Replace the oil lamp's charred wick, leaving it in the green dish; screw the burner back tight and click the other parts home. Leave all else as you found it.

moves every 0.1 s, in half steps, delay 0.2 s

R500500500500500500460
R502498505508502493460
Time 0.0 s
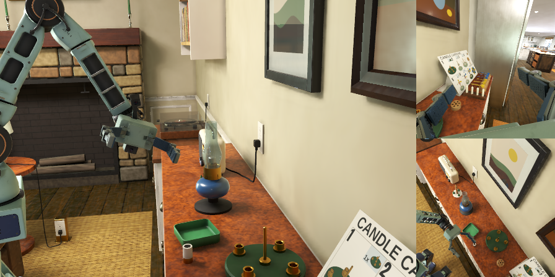C513 R463555458532507405412464468138e395475513

R506496511519502482460
R514494524536506464460
R520490538557510447465
R530494551574514439500
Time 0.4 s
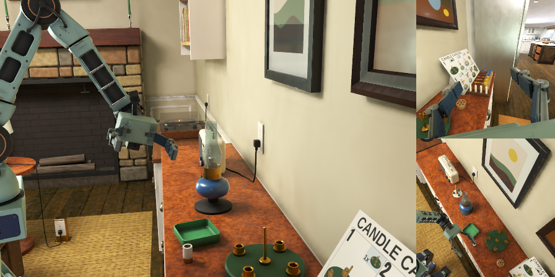C513 R464554461531516406407483466099e392472509

R536504558583518437500
R542522563586520440500
R548542563585520448500
R550558564584520459500
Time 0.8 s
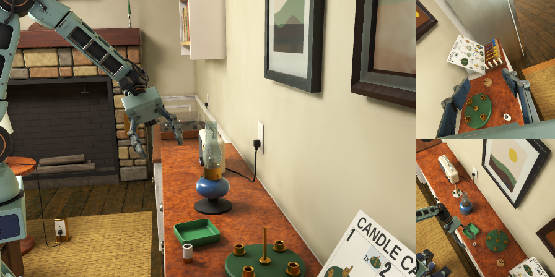C513 R472555473536554424410543488079e381466497

R548570563584522465500
R548572563587526467500
R547568565591530468500
R545542560594538467500
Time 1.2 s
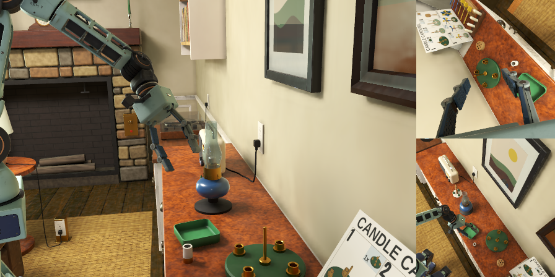C513 R482570488544580460429558538079e381465493

R542514552594546466500
R538480543593554465500
R529452537589558468500
R518438539588562476500
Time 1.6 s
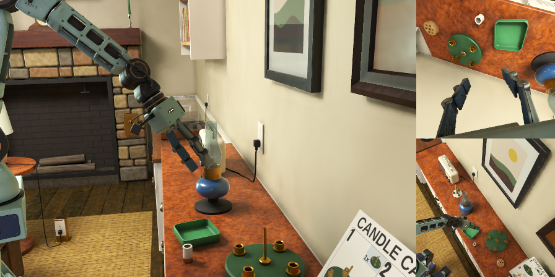C513 R492573500559581500465526590079e380464488

R504438546588564485500
R492460558584560498500
R485490568577552510500e493498490
R485516568566542519500e513502491
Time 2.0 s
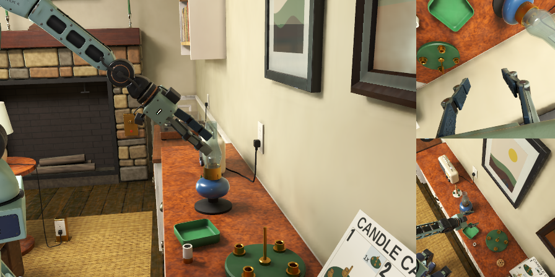C513 R494561510572567516513464593079e373462483

R484534565562538523500e528504486
R485542563555532525500e540508479
R488542560552530526500e549510469
R493534560560536527500e557514451
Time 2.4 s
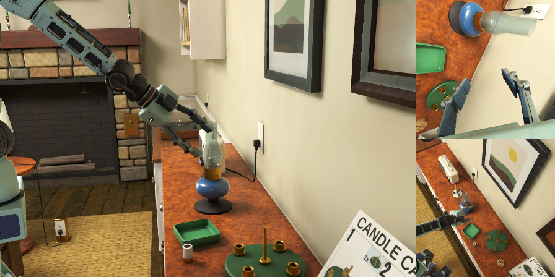C513 R490567523567569526545434560079e378463480

R495526559569542531500e563522428
R500500553578548531500e558530405
R507468547585554530500e549536391
R509442539588560529500e533538392
